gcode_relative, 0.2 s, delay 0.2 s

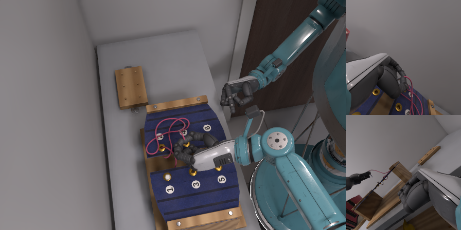R 351 -156 813, 45 89 0, 89 -45 1, 0, tips 21 44 80, 18 47 124, 6 44 74. L 549 -29 961, 52 -78 -35, -83 -55 0, 0, tips 16 -40 105, 20 -48 107, 7 -45 62. Base. Camera 636 326 1674, -11 -51 -85, -97 25 -3

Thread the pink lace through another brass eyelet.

T2 G91 G1 X-2.0 Y8.1 Z-4.7 A-0.2 B-0.4 C7.3 S0.0
